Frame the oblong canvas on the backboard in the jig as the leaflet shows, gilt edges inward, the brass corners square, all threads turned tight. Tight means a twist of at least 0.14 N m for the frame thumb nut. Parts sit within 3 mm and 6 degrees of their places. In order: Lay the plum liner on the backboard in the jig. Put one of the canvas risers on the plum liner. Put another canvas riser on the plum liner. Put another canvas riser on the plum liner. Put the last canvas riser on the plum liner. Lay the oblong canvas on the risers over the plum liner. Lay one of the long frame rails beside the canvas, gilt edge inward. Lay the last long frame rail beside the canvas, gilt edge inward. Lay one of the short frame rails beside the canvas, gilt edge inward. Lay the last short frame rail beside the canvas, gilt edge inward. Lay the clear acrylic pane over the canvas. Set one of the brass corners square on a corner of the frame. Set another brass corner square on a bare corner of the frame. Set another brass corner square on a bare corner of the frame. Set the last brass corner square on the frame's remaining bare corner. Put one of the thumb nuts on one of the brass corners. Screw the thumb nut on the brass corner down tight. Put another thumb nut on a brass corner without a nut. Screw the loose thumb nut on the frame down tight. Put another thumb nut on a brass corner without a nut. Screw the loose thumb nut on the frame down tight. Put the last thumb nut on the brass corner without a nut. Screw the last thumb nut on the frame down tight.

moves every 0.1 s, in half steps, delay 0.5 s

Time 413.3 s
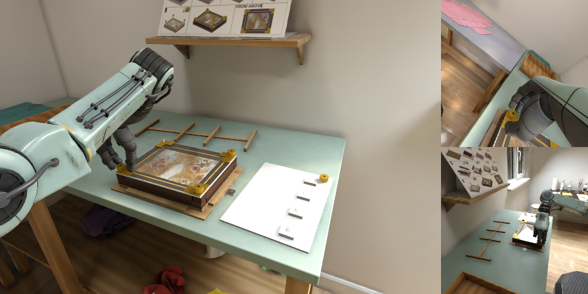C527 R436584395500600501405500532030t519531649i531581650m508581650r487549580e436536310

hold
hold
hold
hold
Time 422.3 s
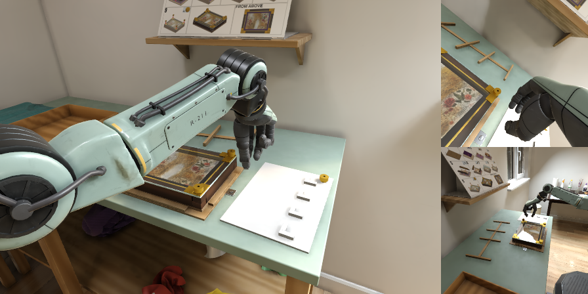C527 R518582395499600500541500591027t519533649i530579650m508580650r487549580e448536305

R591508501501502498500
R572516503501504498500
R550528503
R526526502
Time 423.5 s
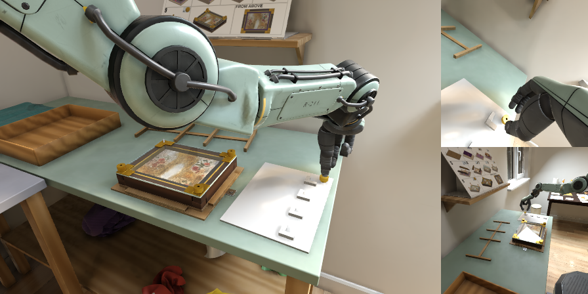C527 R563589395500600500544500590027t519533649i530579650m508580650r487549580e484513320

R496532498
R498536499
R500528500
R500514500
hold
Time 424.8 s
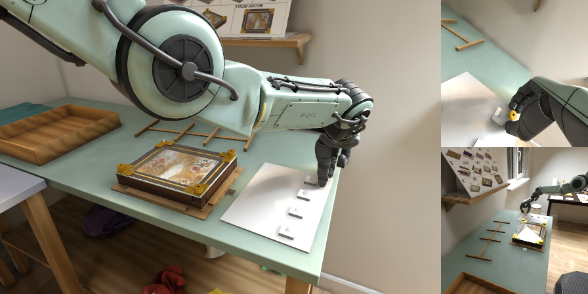C527 R563597395500600500544500590026t519533649i531578650m508579650r487549580e485511321

Rt500504499i499497499m500500499
Rt501508498i499495498m500499498r500500499
Rt501512497i499493498m500498498r500500496
R500492500t501513497i499493498m500496499
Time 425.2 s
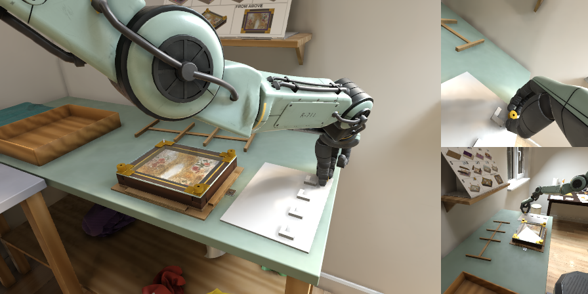C527 R563596395500600500545500590015t519538649i531571651m508573650r487549580e485511321

R500470500r500500496
R488454505t501511497m500495498r500500497
R465450512r500500497
R448454519r500501497
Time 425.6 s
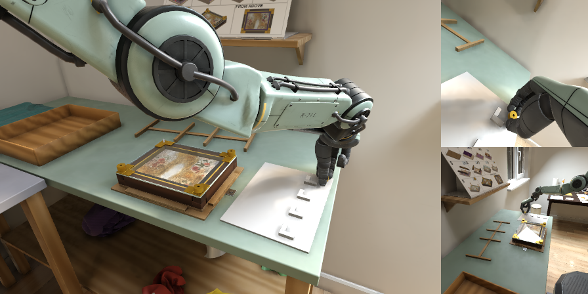C527 R563597395500600500544500590013t519538649i531569650m508572649r487549579e485511321

R430462528
R412472532r500501497
R402482536
R401486537r500501497
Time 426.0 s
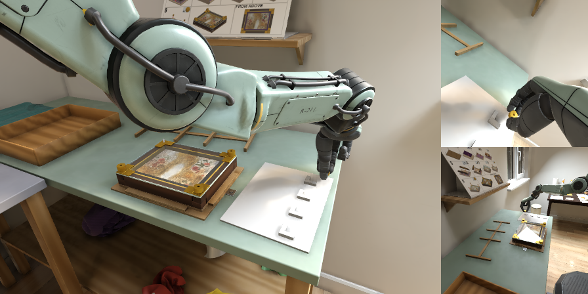C527 R562591395500600500545500590012t519540649i532569651m508573650r487549574e482515320

R399488536
R402488536499500502500
R402488536
R402488536
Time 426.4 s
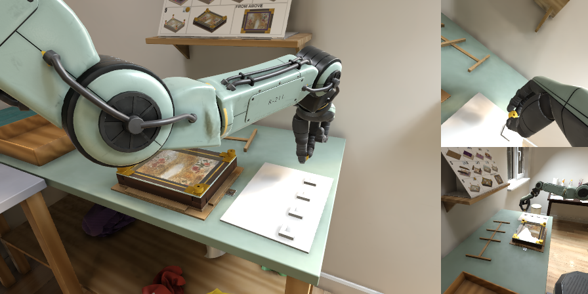C527 R544582402501600500545499589012t519540649i531569650m508573650r487550570e467525317

R402490536
R402488536
R402488536
R402488536
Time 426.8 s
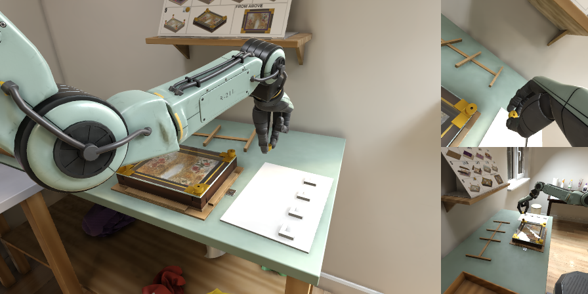C527 R522579410501600500545500589012t519540649i531569650m508573650r487551568e455530317

R402488536
R404488535
R404488535
R402492536
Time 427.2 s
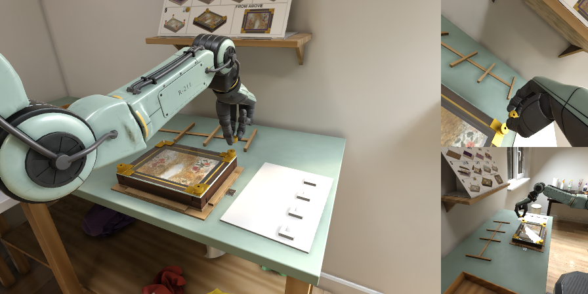C527 R503577417501600500545500589012t519540649i531569650m508573650r487551568e447532316

R402502536
R408516532
R435530523
R467540512
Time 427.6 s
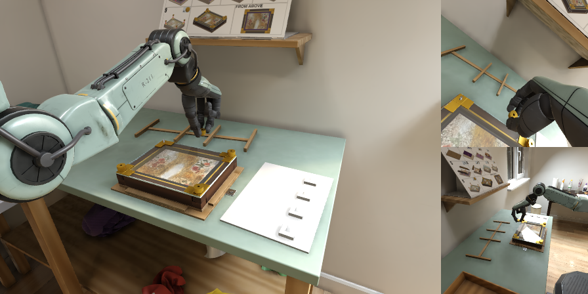C527 R479574426501600500545500589012t519540649i531569650m508573650r487551568e438533319

R488530505
hold
hold
hold
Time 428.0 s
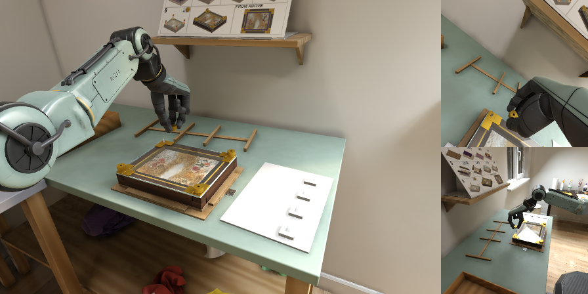C527 R458576434501600500545500589012t519540649i531569650m508573650r487551568e432533322

hold
hold
hold
Rt502510497r500501499
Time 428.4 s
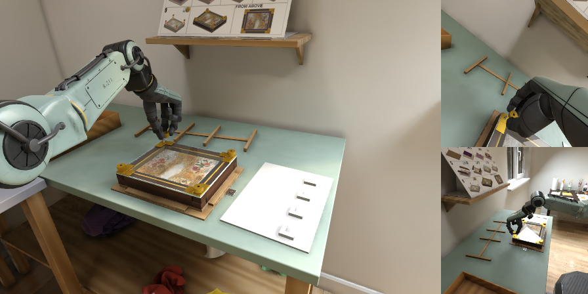C527 R455581435500600500545500589012t519540649i531569650m508573650r487551568e432533322

R496500500501500503500
R495500502
R495500502
R495500502502500501500
R495500502501500503500
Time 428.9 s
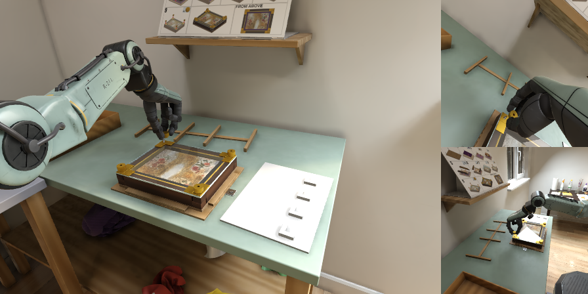C527 R455581435500600500545500589012t519540649i531569650m508573650r487551568e432533321

R496502500501500503500
R497506501
R500510500
R500508500
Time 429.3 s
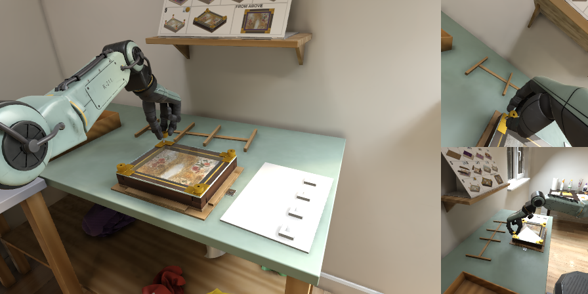C527 R454581435499600500545500589012t520540649i531569651m508572649r487552567e432533321

R500508500
R500510500
R500508500
hold
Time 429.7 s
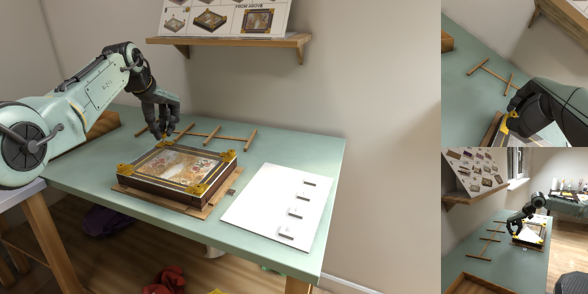C527 R453582435498600501545500589012t520540649i531569651m508572649r487552567e432533321

hold
hold
Rt500506499i499497499m500497499
R500500500501500498500t500501500i500499500m500499500
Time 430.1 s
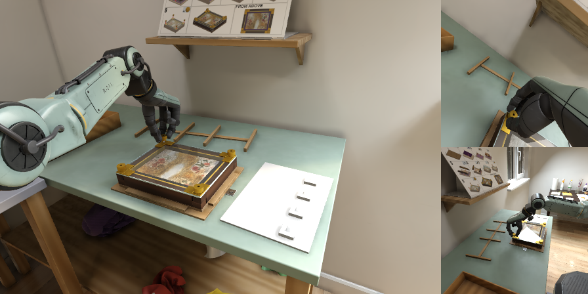C527 R453584435498600501545500589012t520540649i531569651m508572649r487552567e432533321

R501500498502500496500t500499500i500501500m500501500
hold
R500502500499500497500t500499500i500501500m500501500
R502502501499500497500i500501500m500501500
R504500502t500496500i500505500m500505500
R504500504t500492499i500513499m500509500r500498505
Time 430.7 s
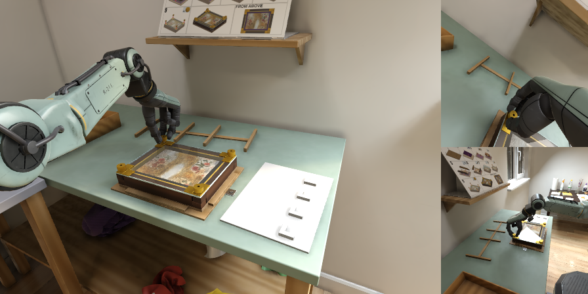C527 R453584436499600502545499589013t520538649i532569651m508573650r487552567e431533320

R504500506t500489499i499515499m500511500r500496508
R504500506t500489500i499512499m500511500r500498509
R502500505t500490500i499509500m500511500r500499507
R503500504t500490500i500509500m500511500
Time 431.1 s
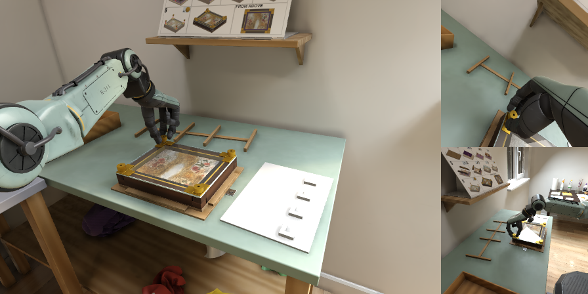C527 R453584436500600502545498589017t520537649i532571651m508574650r487552567e431533321

R503500504t500490500i500510500m500511500r500500503
R502500505t500489500i500511500m500510500
R504500506t500489500i500511500m500510500
R504498506t500490500i500509500m500509500
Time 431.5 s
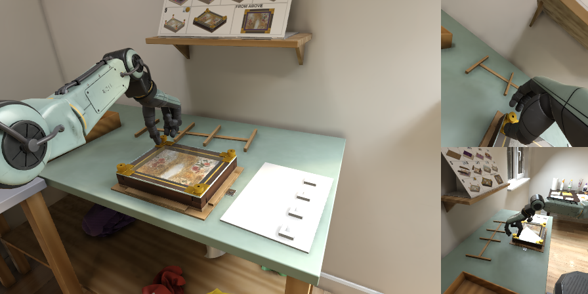C527 R454584437500600502545498589043t519525648i531587650m508588650r487549576e432532322

R502498505t500494500i500506500m500505500
R502500505t500498500
R504500506
R504500506
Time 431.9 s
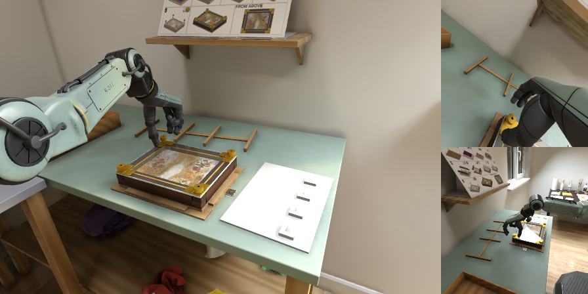C527 R455584438500600501545499589066t519514649i531598650m508600650r487548580e432532323

R502500505
R502500505
R503500504
R503500504
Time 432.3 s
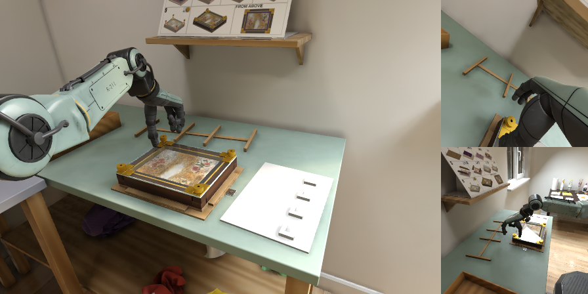C527 R455584439500600501545499589084t519505649i531608650m508608650r487549580e432531325

R504500506
R504500506
R504500506
R502500505
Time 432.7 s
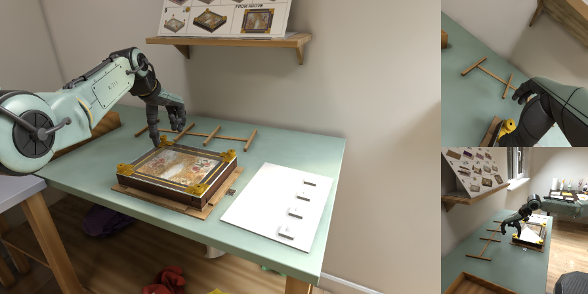C527 R456584441500600502545498589084t519505649i531608650m508608650r487549580e433531326

hold
R502500501
R503500504
R503500508
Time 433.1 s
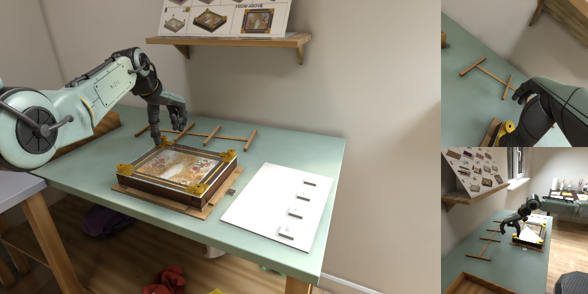C527 R457585442500600501545499589084t519505649i531608650m508608650r487549580e433530327

R498500517
R493498523501500498500
R494498526
R500498527t502506501
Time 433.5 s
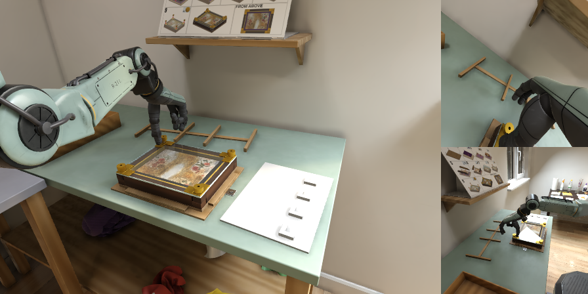C527 R457584442500600502545498589084t519505649i531608650m508608650r487549580e433530328

R509498522t501508501
R517498520t500509501
R524500510t497511501
R528500503t494510500
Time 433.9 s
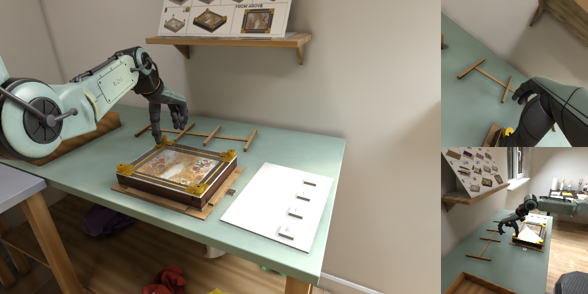C527 R457585445501600501545499589089t518500648i531608650m508608650r487549580e433528331

R525500490t491508500
R525500481t488506500
R518502473t486500500
R505504471t488493499
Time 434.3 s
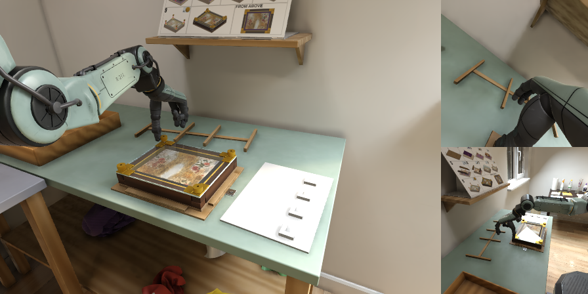C527 R458584450501600502545498589087t526501649i531608650m508608650r487549580e434525336

R490504475t493490499
R480502481t498488499
R478500491t501491499
R476502499t505493500
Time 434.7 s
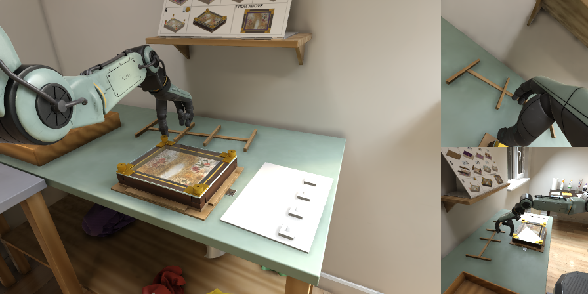C527 R462584450501600502546498589073t525516649i531608650m508608650r487549580e435526334

R479500510t506496500
R485500517t507499501
R492498521t506502501
R500498522t506504501
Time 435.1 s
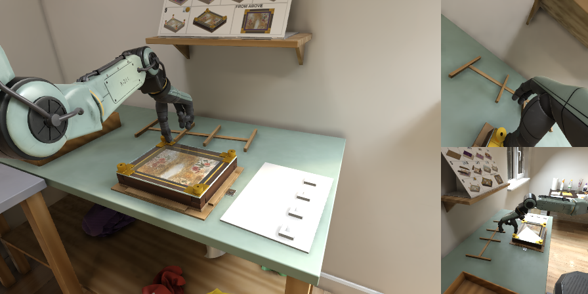C527 R461584444501600502545498589080t511509648i531608650m508608650r487549580e435529330

R509500522t505507501
R515498519t502508501
R522498509t499510501
R526500502t496509501
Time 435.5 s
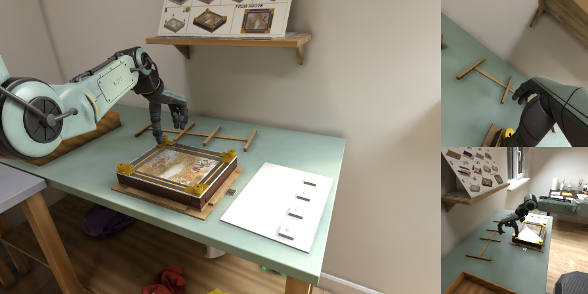C527 R456585446501600502545498590091t516498648i531608650m508608650r487549580e433528332

R525500490t494507500
R524500483t490508500
R521502477t488506500
R516502472
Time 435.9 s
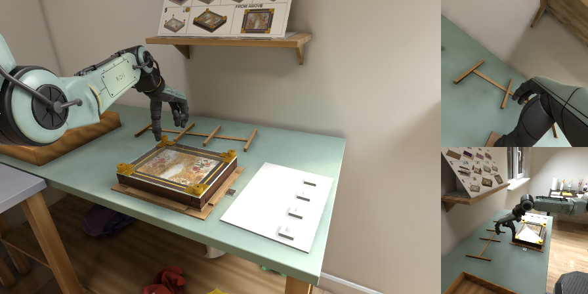C527 R457585450501600501545498589090t524499648i531608650m508608650r487549580e434526335

R510504471t481501500
R502504474t477497500
R494504481t474494499
R491506487t472490498
